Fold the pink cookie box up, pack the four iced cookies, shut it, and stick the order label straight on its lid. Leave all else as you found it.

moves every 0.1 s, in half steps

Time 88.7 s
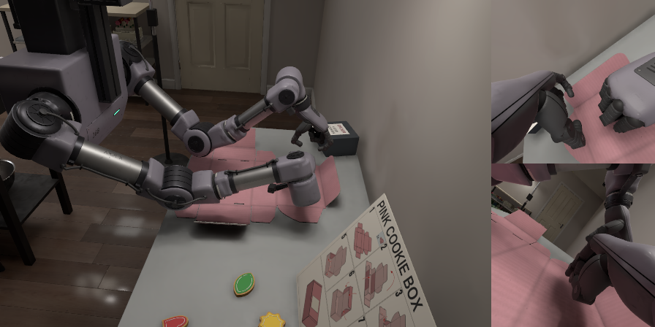C533 R538665492504578562505437578000t521544580i520547624m505544574r489540566l473537559e458645443 L551651503488599501401488506030t515484608i524423610m505456574r489460566l473462559e468647506

R500492500e500492500 L498492499e500492500
R500482500e500480500 L500482500e500482500
R500470500e500468500 L502472501e500470500
R500462500e500460500 L502464501e500462500
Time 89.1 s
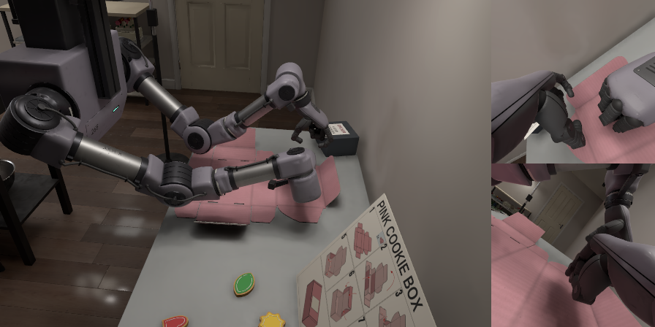C533 R538661492504578562505437578000t521544580i520547625m505544574r489540566l473537559e458642443 L551647503488599501401488506030t515484608i524423610m505456574r489460566l473462559e468643506

R500454500e500456500 L500454500e500454500
R500448500e502456501 L500446500e504452498
R500448500e502456501 L500446500e504452498
R500454500e500456500 L500454500e500456500
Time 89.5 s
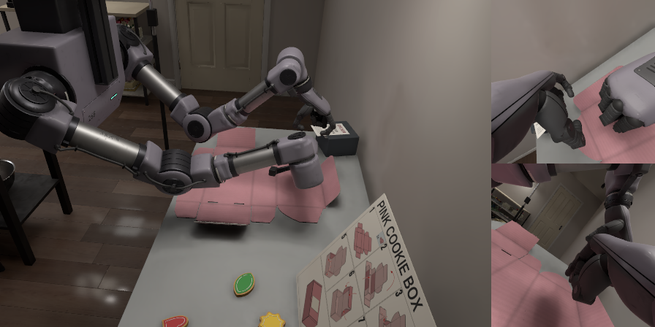C533 R538650492504578562505438578000t521544580i520547625m505544574r489540566l473537559e458632443 L551636503488599501401488506030t515484608i524423610m505456574r489460566l473462559e469633506

R500456500e500456500 L500458500e500456500
R500458500e500458500 L500458500e500458500
R500460500e500458500 L500460500e500460500
R500460500e500458500 L500460500e500460500
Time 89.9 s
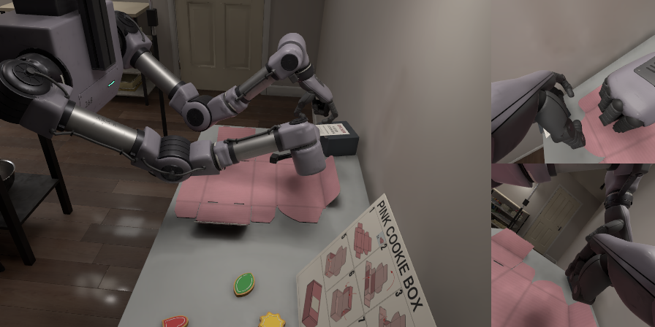C533 R538641492504578562505438578000t521544580i520547625m505544574r489540566l473537559e458623443 L551627503488599501401488506030t515484608i524423610m505456574r489460566l473462559e469623506

R500458500e500458500 L500458500e500458500
R500460500e500458500 L500460500e500460500
R500460500e500458500 L500460500e500460500
R500462500e500460500 L500460500e500460500
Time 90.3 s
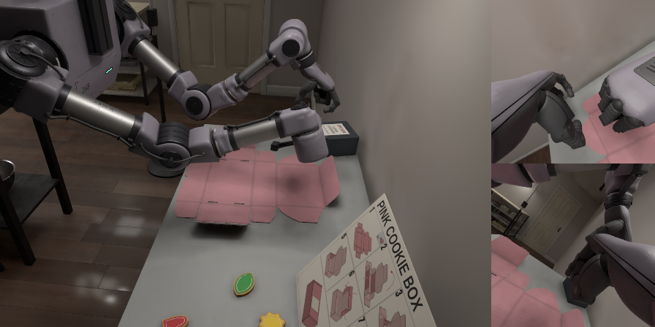C533 R538632492504578562505438578000t521544580i520547625m505544574r489540566l473537559e458614443 L551618503488599501401488506030t515484608i524423610m505456574r489460566l473462559e469614506

R500460500e500460500 L500458500e500460500
R500460500e500460500 L500462500e500462500
R500462500e500460500 L500464500e498462499
R500460500e500458500 L500460500e500460500
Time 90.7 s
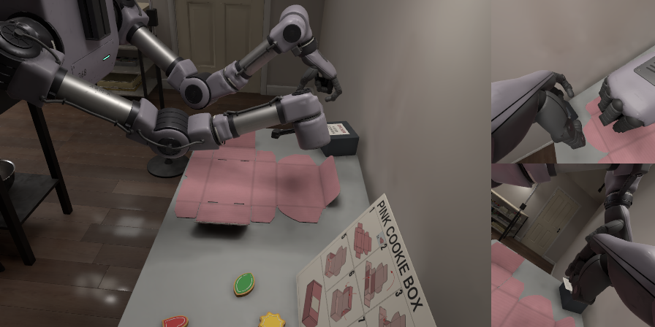C533 R538623492504578562505438578000t521544580i520547625m505544574r489540566l473537559e458605443 L551609503488599501401488506030t515484608i524423610m505456574r489460566l473462559e469605506

R500460500e500460500 L500460500e500460500
R500462500e500462500 L500462500e500462500
R500464500e500460500 L499462502e500462500
R500466500e500460500 L500466500e497462500
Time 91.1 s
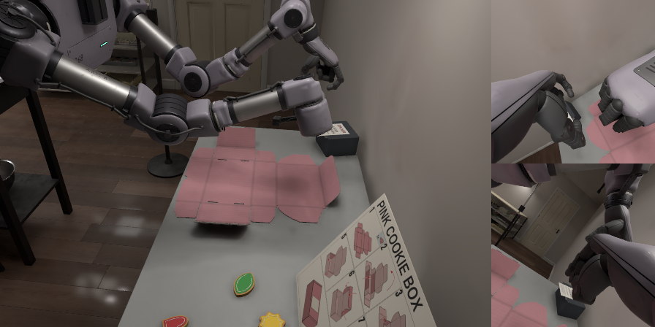C533 R538614492504578562505438578000t521544580i520547625m505544574r489540566l473537559e458596443 L551600503488599501401488506030t515484608i524423610m505456574r489460566l473462559e469597506

R500476500e498464499 L500476500e494470500
R500488500e500480500 L498488499
hold
hold
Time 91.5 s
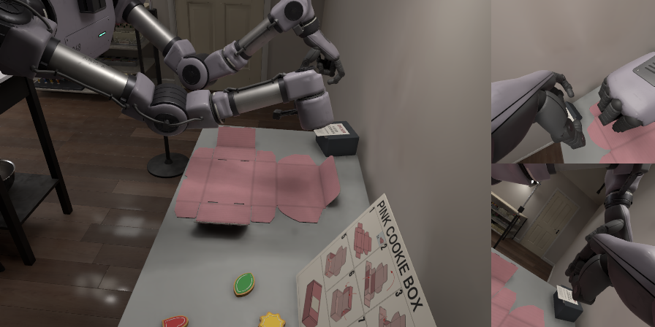C533 R538611492504578562505438578000t521544580i520547625m505544574r489540566l473537559e458591443 L550597503488599501401488506030t515484608i524423610m505456574r489460566l473462559e468593506

hold
hold
hold
B500499502
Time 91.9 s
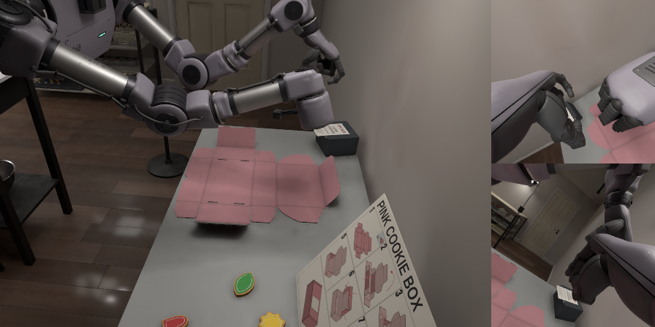C533 R538611492504578562505438578000t521544580i520547625m505544574r489540566l473537559e458591443 L551597503488599501401488506030t515484608i524423610m505456574r489460566l473462559e468593506

B499496508
B498492518
R498500499 L500500500 B497488528
B496483537
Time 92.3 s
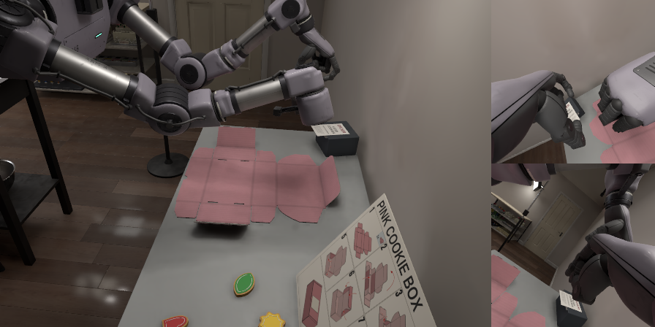C533 R536611498500578563500437578000t521544580i520547625m505544574r489540566l473537559e459591443 L548597510488599500401488500030t515484608i524423610m505456574r489460566l473462559e466593507

B496479546
B496475554
L500500500 B495472560
B494470566
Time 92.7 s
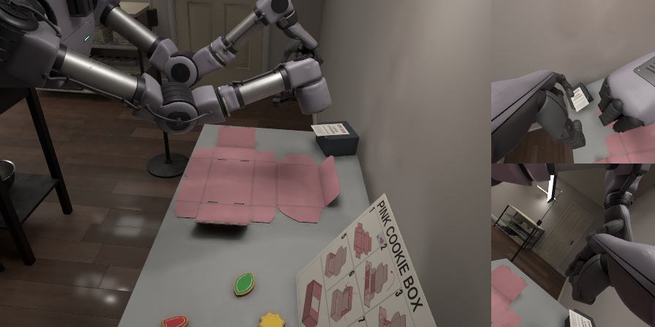C533 R528611512489578562486438577000t521544580i520547625m505544574r489540566l473537559e461591445 L538597526488599498402488483030t515484608i524423610m505456574r489460566l473462559e458593510

B494468571
B495465575
B495464577
B494464579
